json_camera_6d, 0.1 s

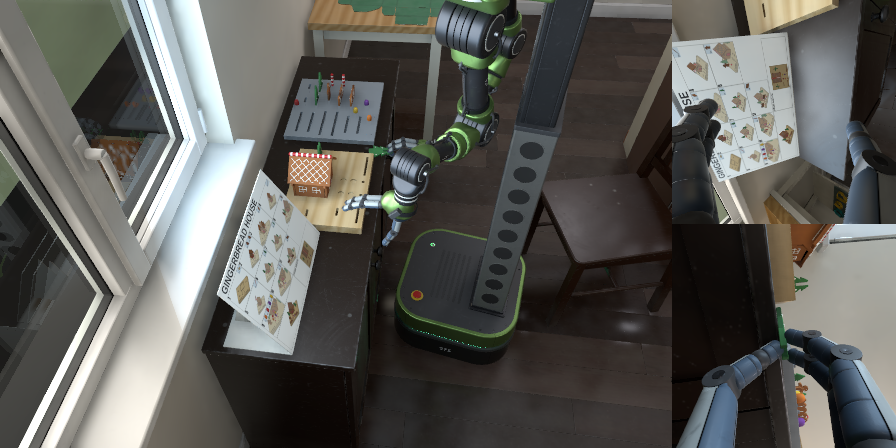R 195 -258 1994, -100 -1 -4, 4 -64 -76, 1, tips 0 -9 144, 12 9 146, -12 9 146. L 85 -2 1500, -63 39 67, 70 66 27, 126, tips 0 75 145, 12 -74 147, -12 -74 147. Base. Camera 2161, -5 -65 -76
{"right": {"position": [0.195, -0.258, 1.994], "rotation": [0.022, 0.765, -0.644, 0.040, -0.644, -0.764], "gripper": 0.001, "thumb": [0.000, -0.009, 0.144], "index": [0.012, 0.009, 0.146], "middle": [-0.012, 0.009, 0.146]}, "left": {"position": [0.085, -0.002, 1.500], "rotation": [0.335, -0.640, 0.692, 0.700, 0.660, 0.272], "gripper": 0.126, "thumb": [0.000, 0.075, 0.145], "index": [0.012, -0.074, 0.147], "middle": [-0.012, -0.074, 0.147]}, "base": [0.000, 0.000, 0.000]}

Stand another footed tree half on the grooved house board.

{"right": {"position": [0.194, -0.258, 1.993], "rotation": [0.021, 0.764, -0.644, 0.043, -0.645, -0.763], "gripper": 0.000, "thumb": [0.000, 0.001, 0.140], "index": [0.012, -0.001, 0.142], "middle": [-0.012, -0.002, 0.143]}, "left": {"position": [0.085, -0.002, 1.500], "rotation": [0.335, -0.640, 0.691, 0.700, 0.660, 0.272], "gripper": 0.126, "thumb": [0.000, 0.075, 0.145], "index": [0.012, -0.074, 0.147], "middle": [-0.012, -0.074, 0.147]}, "base": [0.000, 0.000, -0.001]}
